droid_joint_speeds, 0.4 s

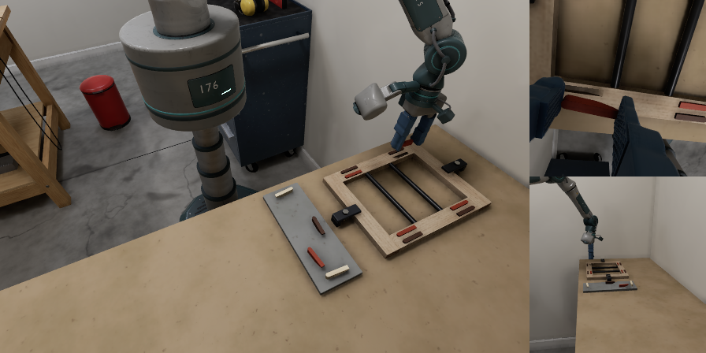R joints -31 68 72 -6 45 -128, 592 314 84, -4 -11 -99, -28 -95 12, 51. Torso joints 408. Base. Camera 892 -312 628, -57 37 -73, 58 81 -5

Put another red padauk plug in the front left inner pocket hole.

[-0.05, 0.12, -0.14, -0.02, 0.01, -0.14, 0.53, 0.000, 0.000, 0.000, 0.000]
